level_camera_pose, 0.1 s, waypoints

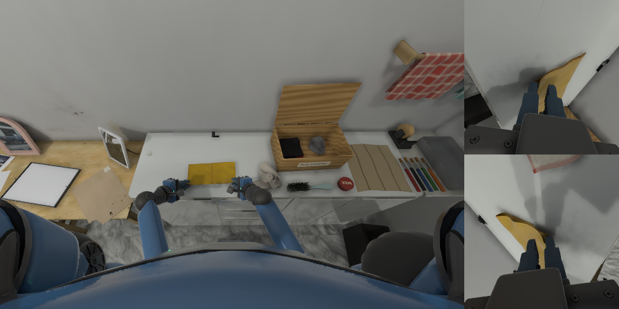R 13 803 346, -44 67 60, -1 66 -75, 13. L -222 803 335, 44 67 59, 0 -66 75, 13. Base. Head 0 58. Camera 832, 0 85 53, 100 0 0
R503701337456567560499566425013 L444701334544567559500434575013 B500500500 E500500

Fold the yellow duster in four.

R506698336458571557500563422013 L441700333543571556501437578013 B500501500 E502500
